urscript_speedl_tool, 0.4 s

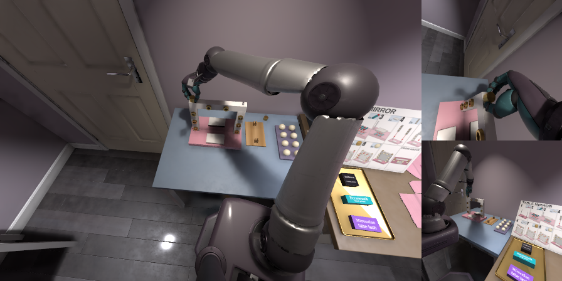R -82 484 530, 0 100 0, -80 0 60, 20, tips 14 28 124, 24 63 125, 6 63 125, -10 40 60, -21 40 54. Base. Camera 745, 0 85 53, 100 0 0

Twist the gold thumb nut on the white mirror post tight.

speedl(in_tool([-0.001, 0.000, 0.001, 0.01, 0.01, 1.04]), a=5)
rq_move(244)
set_thumb([0.004, 0.012, -0.002])
set_index([-0.001, -0.003, -0.001])
set_middle([0.000, -0.004, -0.002])
set_ring([0.000, 0.001, -0.003])
set_little([-0.002, 0.001, -0.007])
set_base([0.000, 0.000, 0.000])
